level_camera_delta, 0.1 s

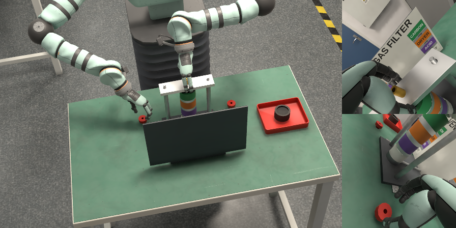R -220 1428 1279, 0 100 0, 86 0 -51, 39, tips 13 14 104, 18 65 105, 3 65 105. L -47 1264 1256, 2 100 2, -16 -1 99, 42, tips 12 -12 105, 17 -66 105, 3 -67 105. Base. Camera 1479, -6 75 66, 100 8 0

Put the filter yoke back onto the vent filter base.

R500500500500500500501t500500500i500500500m500500500 L501507500500500500485t502477495i500515497m500508498 B500500500
